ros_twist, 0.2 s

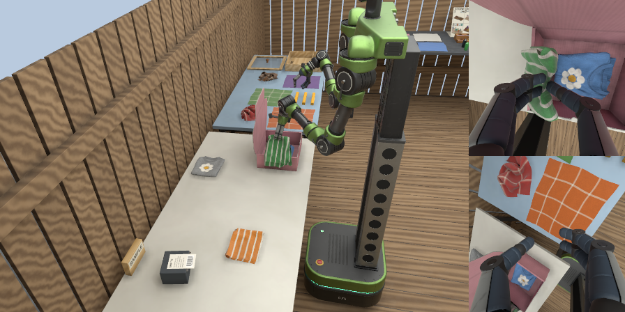R 381 -604 292, 37 -8 -92, -81 -51 -28, 40, tips 0 -29 146, 12 28 146, -12 28 147. L 445 -115 188, 22 19 -96, 2 -98 -19, 0, tips 0 7 141, 12 -9 145, -12 -11 145. Base. Camera 167 1668 1299, 24 -79 -56, -97 -25 -7

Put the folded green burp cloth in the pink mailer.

right_twist: {linear: {x: 0.000, y: 0.000, z: 0.000}, angular: {x: 0.00, y: 0.00, z: 0.00}}
right_gripper: {position: 0.039}
right_thumb: {thumb_x: 0.000, thumb_y: 0.000, thumb_z: 0.000}
right_index: {index_x: 0.000, index_y: 0.000, index_z: 0.000}
right_middle: {middle_x: 0.000, middle_y: 0.000, middle_z: 0.000}
left_twist: {linear: {x: -0.002, y: -0.075, z: -0.049}, angular: {x: 0.13, y: 0.00, z: 0.01}}
left_gripper: {position: 0.000}
left_thumb: {thumb_x: 0.000, thumb_y: 0.000, thumb_z: 0.000}
left_index: {index_x: 0.000, index_y: 0.000, index_z: 0.000}
left_middle: {middle_x: 0.000, middle_y: 0.000, middle_z: 0.000}
cmd_vel: {linear: {x: 0.000, y: 0.000}, angular: {z: 0.00}}
